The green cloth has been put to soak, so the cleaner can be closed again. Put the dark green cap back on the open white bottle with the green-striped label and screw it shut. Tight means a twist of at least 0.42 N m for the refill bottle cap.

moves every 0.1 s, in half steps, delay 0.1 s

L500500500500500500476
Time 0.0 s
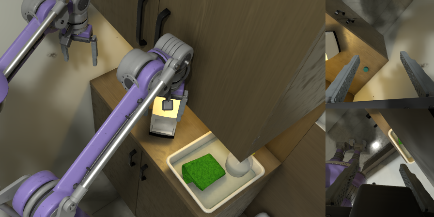C554 R522704393500600500599500487080e462672317 L457717451500600500401500513080e404679367

R497510500505500496500 L504508505502502499500
R493526500512502493500 L507522512505506496500
R491542502521504489500 L510538520505508494500
R493552508529506485500 L516550528507512492500
R498558514532506486500 L518558534511514491500
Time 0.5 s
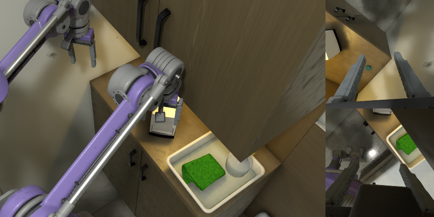C554 R520713394509599515598494484080e454675306 L460725455504600504402504519056e403679367

R506560521535504486500 L519562538511514491500
R516562531535504486500 L520564540511514491500
R525562539533506487500 L523568540513516490500
R536560550534506489500 L526570543513516490500
R548560559535504490500 L528572546514516492500
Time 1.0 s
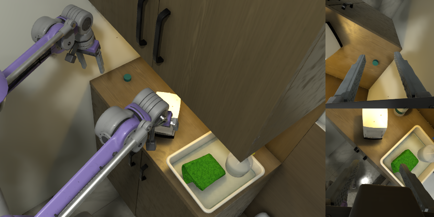C554 R526730404522587544596488476080e445680297 L466743466514598514406509534056e403680369

R557558567532502493500 L531570550512518493500
R564552570531502494500 L531566550512518496500
R565548571529502495500 L531562550510516497500
R566544573526502498500 L534556547509514498500
R567542574524502499500 L536550550507514500500
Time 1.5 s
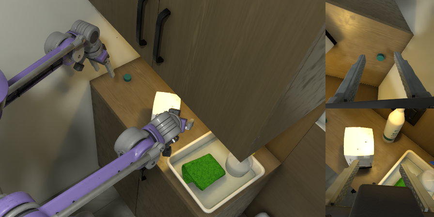C554 R543744423527569567595491471080e454674311 L475761479521595521413508549056e409686378

R567540574523502500500 L539546551507516502500
R567538574522502499500 L540542552505516504500
R566538576522500499500 L541538554504514505500
R559536573523500500500 L540538552504514505500
R552534571523502500500 L538540546504514505500
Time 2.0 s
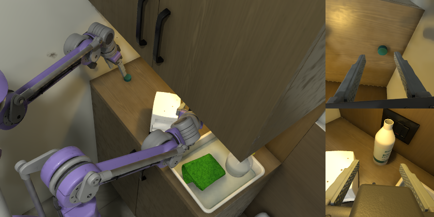C554 R561755444528553580595497468080e477672335 L486773494521595522421503562056e419701392

R538528559519502498500 L530538535504512505500
R523518543516500498500 L519532521504510502500
R510508523512500499500 L509518508
R503502508 L502506503502502499500
hold
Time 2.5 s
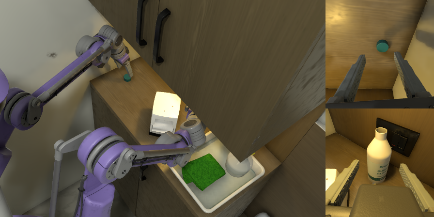C554 R567760454529542586595500467080e488675346 L491780499521595523426500568056e423710397

L500500500
hold
R503508508 L500508503
R506518521 L500518507
R510526533 L501528512
R513530540 L504536515
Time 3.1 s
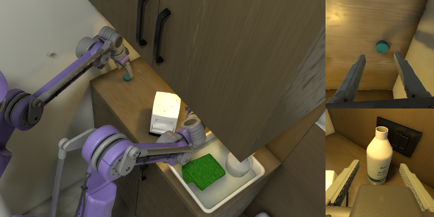C554 R568763458530542586595500468080e492677350 L491784501521595523426500568056e424712399

R515528546 L505538514
R514526547 L506538511
R514524545 L507536510
R513522540 L506534508
R512516531 L505526506
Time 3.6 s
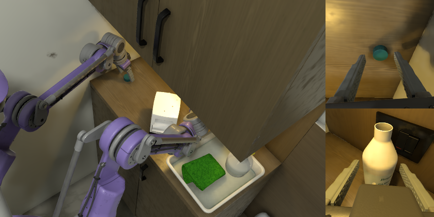C554 R572770470529542586595500468080e499683360 L493794504521595523426500568056e426720402

R507510522 L504518505
R503506510 L501508502
L500504500
R500500500 L500500500
R500500500500500500474 L500500500500500500461
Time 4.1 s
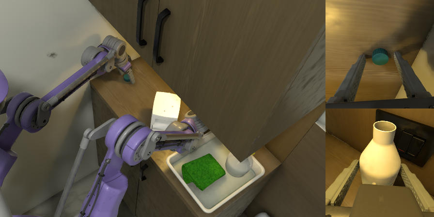C554 R574772473529542586595500467080e501685362 L493796504521595523426500568056e426722402

hold
hold
hold
hold
hold
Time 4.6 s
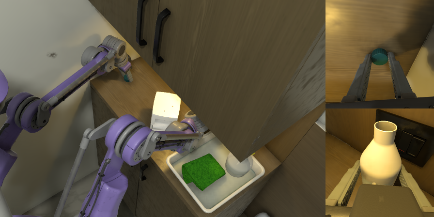C554 R573772473529542586595500468067e501685362 L493796504521595523426500568031e426722402

hold
hold
R494476499 L496472498502496499500
R486452498 L488444491502488499500
R465430497 L470428475502470496500
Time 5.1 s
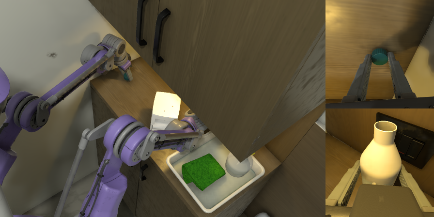C554 R571765473529543586595500468067e498683359 L492789503520595525421500562031e425717401

R443418498500498500500 L455424461502452493500
R423426509 L443428453501440492500
R412444520 L437438448501434492500
R408464531502502499500 L436446446500430493500
R403478534 L437450448497430492500
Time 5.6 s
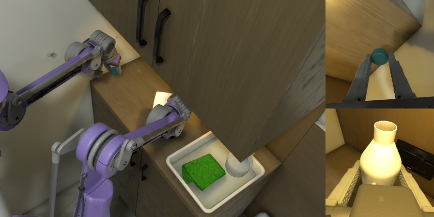C554 R552751477530543585595500467067e485675348 L477772491511593535401507513031e414692384

R399492530501502502500 L440452448497430492500
R396502522501502502500 L443452448497428492500
R395510510 L447452447495428494500
R396514499500502500500 L451452449494430495500
R398520485500504500500 L457454450492432496500
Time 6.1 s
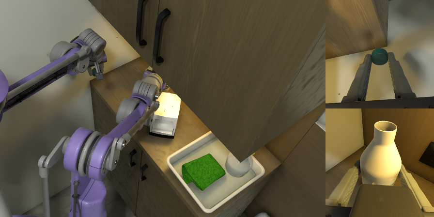C554 R523752482531543585594500466067e479674345 L461759477494594532415512448031e407682372

R399522474501504502500 L462456451490434497500
R404522463501504502500 L465456451490434497500
R407520458500506500500 L468458452492436499500
R409520451500506500500 L473460452493438500500
R413520446500504500500 L478462451492440503500
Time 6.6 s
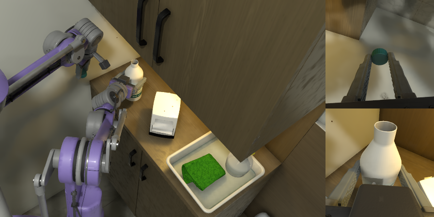C554 R496758472536543583592500461067e476672339 L452747463480597516462508408031e405680368

R415518442500506500500 L481466452492440503500
R414516440501506502500 L483466452494440502500
R415514439501506502500 L485468451494442502500
R415512439500506500500 L487470450492444503500
R415508439500508500500 L491474449495442504500
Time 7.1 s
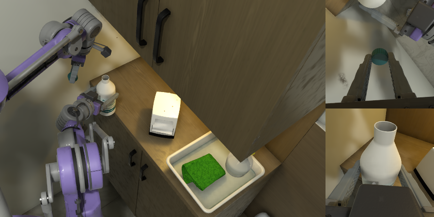C554 R472763455540542581590500456067e475672336 L447737450474596497517501401031e404679367

R414506440500508500500 L494478449495442504500
R418502442498506501500 L495482451495446504500
R425498449498506501500 L497486454496452505500
R444498463500506500500 L500490464498464504500
R462498476500504500500 L502494476498476501500
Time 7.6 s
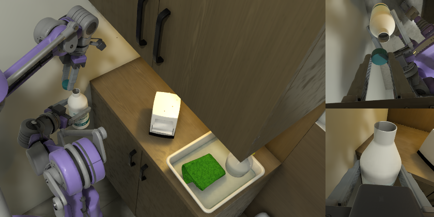C554 R451763441545542578586501450067e473672338 L446733437475595482560500420031e402677364

R481498489 L501498489498486501500
R495498496 L500500497
R500500500
hold
hold
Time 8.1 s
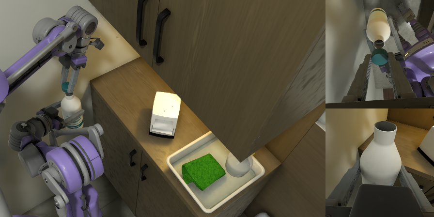C554 R449763440546543578586501449067e473672338 L446732436476595480565500424031e402677364

hold
L501512502
R500498500500502500500 L502522503
L502526503
L501526502
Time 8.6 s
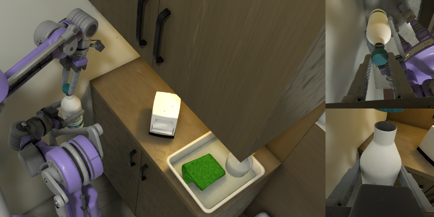C554 R449763440546543577586500448067e472672338 L447736436476595480565500424031e402677364

L500522500502500499500
L502518499
L502516499
L500514500
L500516500
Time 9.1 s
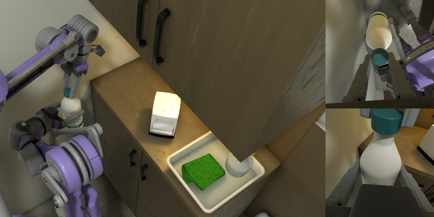C554 R449764440546544577586501448067e472672339 L447741436476595481565501424031e402677364

L499518498500504500500
R499490498503500498500 L499516498498522501500
L499512498497544500500
L501506502499568498500
L500504500499586498500
